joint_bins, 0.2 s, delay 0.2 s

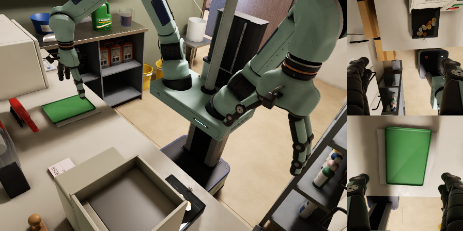R joints -30 31 -48 98 -14 64 60, 580 -330 126, 1 0 -100, -4 -100 0, 152, tips 0 -92 176, 15 91 178, -15 90 178. L joints 1 8 -14 75 -54 111 38, 490 478 363, 0 0 -100, 0 -100 0, 152, tips 0 92 177, 15 -91 178, -15 -91 178. Torso joints 475. Camera 929 564 706, -61 -50 -62, -70 70 12

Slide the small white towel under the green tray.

126 126 127 129 126 129 129 255 128 128 128 128 128 128 128 128 128 128 128 128 128 128 128 128 255 128 128 128 128 128 128 128 128 128 128
